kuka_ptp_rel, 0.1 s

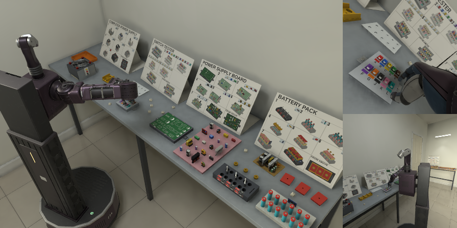R joints 102 71 -126 133 43 -70 97, 403 -260 48, -11 5 -99, 92 -37 -12, 18, tips 13 20 105, 12 64 106, 5 36 62, -8 34 56, -18 33 50. Torso joints 595. Base. Camera -810 -1262 1210, 67 39 -64, 45 -89 -6

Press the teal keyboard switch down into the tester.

PTP_REL {A1 -0.26, A2 0.02, A3 0.86, A4 -3.27, A5 0.37, A6 -0.82, A7 1.48}
GRIP(16.7)
SET_index({index_x 0.4, index_y -4.2, index_z -0.6})
